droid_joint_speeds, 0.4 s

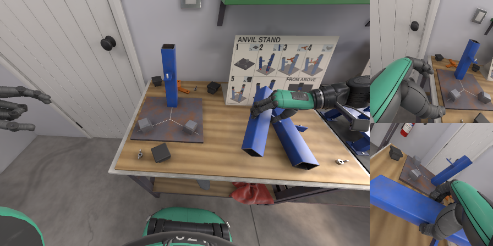R joints -37 105 29 103 -16 50 83, 465 -245 116, 13 38 -92, 17 90 40, 44, tips 16 14 125, 23 73 126, 6 73 125, -10 42 56, -22 42 51. L joints -9 30 67 129 99 -89 28, 340 384 242, 26 -77 -58, -96 -25 -11, 72, tips 15 -4 124, 23 -90 125, 7 -90 126, -10 -40 66, -22 -39 59. Torso joints 211. Base. Head 4 42. Camera 154 5 453, 63 5 -78, 7 -100 -1

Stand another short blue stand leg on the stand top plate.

[0.04, -0.54, 0.06, 0.34, 0.11, -0.46, -0.46, 0.70, 0.000, 0.000, 0.000, 0.000, 0.000, 0.000, 0.000, 0.000, 0.000, 0.000, 0.000, 0.000, 0.000, 0.000, 0.000, 0.00, 0.00, 0.00, 0.00, 0.00, 0.00, 0.00, 0.25, 0.000, 0.000, 0.000, 0.000, 0.000, 0.000, 0.000, 0.000, 0.000, 0.000, 0.000, 0.000, 0.000, 0.000, 0.000, 0.000, 0.000, 0.000, 0.000, 0.00, 0.00]
